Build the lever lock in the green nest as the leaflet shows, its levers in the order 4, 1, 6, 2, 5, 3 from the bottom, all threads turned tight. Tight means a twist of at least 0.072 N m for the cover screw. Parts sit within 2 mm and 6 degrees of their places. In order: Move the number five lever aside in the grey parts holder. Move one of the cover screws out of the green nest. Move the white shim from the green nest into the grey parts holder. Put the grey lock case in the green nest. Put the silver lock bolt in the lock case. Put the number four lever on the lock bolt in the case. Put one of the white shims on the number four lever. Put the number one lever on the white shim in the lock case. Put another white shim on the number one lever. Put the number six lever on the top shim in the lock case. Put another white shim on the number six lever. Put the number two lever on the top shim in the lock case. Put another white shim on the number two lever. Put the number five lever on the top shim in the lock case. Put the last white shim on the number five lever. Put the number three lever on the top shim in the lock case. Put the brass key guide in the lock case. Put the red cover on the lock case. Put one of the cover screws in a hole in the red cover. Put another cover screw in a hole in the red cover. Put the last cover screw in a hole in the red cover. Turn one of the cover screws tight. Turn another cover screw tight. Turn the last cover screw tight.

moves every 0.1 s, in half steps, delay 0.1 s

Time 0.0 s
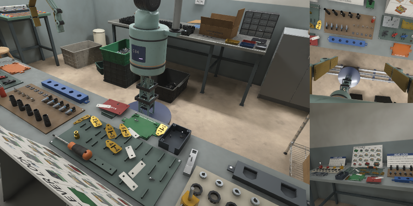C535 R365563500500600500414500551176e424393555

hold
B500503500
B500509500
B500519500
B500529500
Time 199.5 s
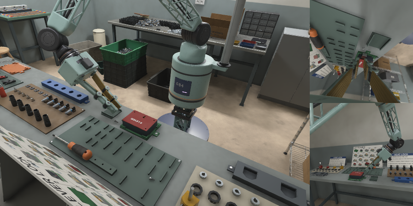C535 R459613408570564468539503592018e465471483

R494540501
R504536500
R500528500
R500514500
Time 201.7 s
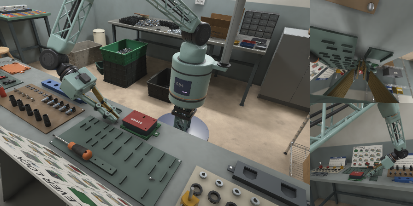C535 R458627408574558466542500591008e455485480

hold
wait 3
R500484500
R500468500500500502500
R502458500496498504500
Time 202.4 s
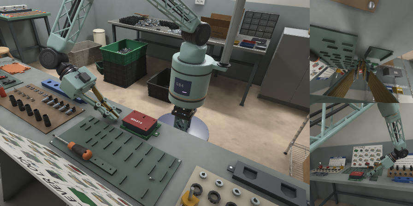C535 R458624408574559466542501591008e456483481

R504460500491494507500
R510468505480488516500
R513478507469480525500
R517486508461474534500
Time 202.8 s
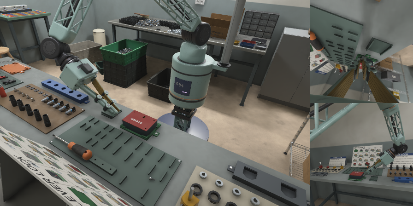C535 R460617409569562463533519593009e461474485

R519492508458470542500
R523494510459466546500
R523494508463464547500
R521494508465462549500
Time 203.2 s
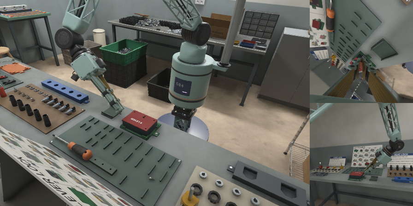C535 R464616411558569457499553585008e471462489

R521494510467460549500
R521494510469458551500
R521494508473454552500
R523492508477452552500
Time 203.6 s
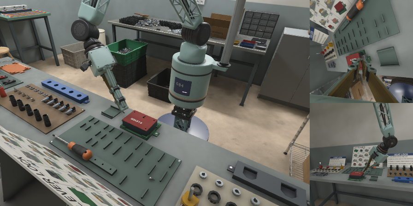C535 R469615413544578455453563562008e482451493

R521494510479452552500
R521494510481450550500
R521494510483446551500
R523494508487444551500
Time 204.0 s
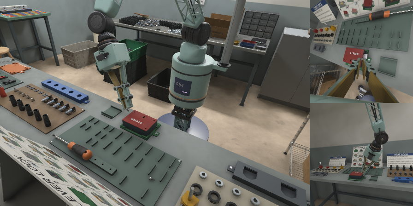C535 R474614415530584455414544527008e494442495

R523494510489446551500
R519494508491446549500
R517496508494450544500
R515502508497460532500
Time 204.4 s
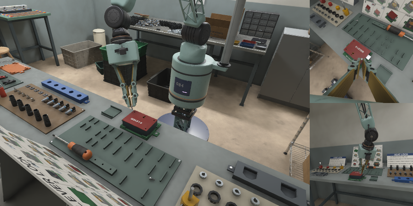C535 R478612417515589457401511487008e506435497

R512506505500472522500
R506512503501486512500
R502516500500494504500
R500512500
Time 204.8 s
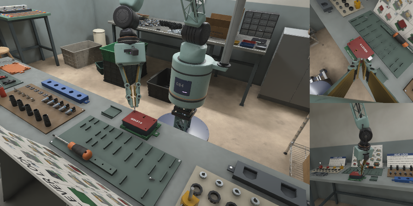C535 R480614418511591459403500474008e508435496

hold
hold
hold
hold
hold
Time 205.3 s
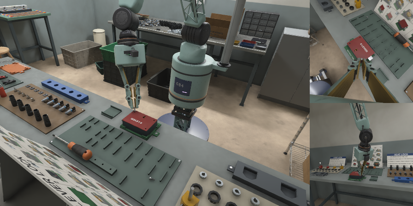C535 R479615418511590459404500474008e507435496

hold
R500500500506502503500
R502504498514506505500
R502504496516508506500
R500504496
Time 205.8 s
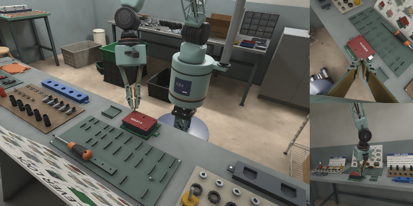C535 R480616417508593465403500477008e510435494

R498504498
R500506498
R500506500
R500504502
